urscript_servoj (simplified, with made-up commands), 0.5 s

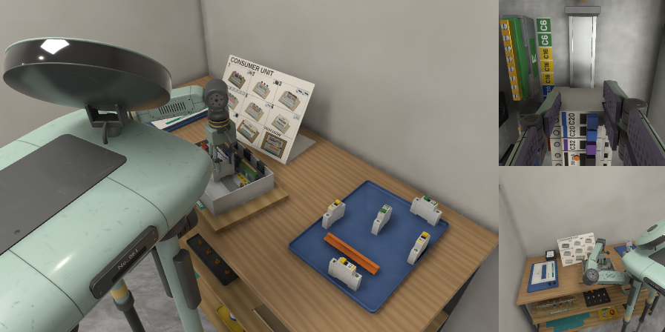R joints -79 105 65 129 63 99 61, 550 60 104, 1 0 -100, -90 44 0, 44. Torso joints 571. Base. Camera -183 -508 829, 65 42 -63, 51 -86 -4
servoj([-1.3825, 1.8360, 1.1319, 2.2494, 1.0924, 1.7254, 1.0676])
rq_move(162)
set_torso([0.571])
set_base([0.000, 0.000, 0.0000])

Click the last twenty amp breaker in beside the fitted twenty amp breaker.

servoj([-1.3819, 1.8157, 1.1709, 2.2720, 1.1302, 1.7039, 1.0616])
rq_move(181)
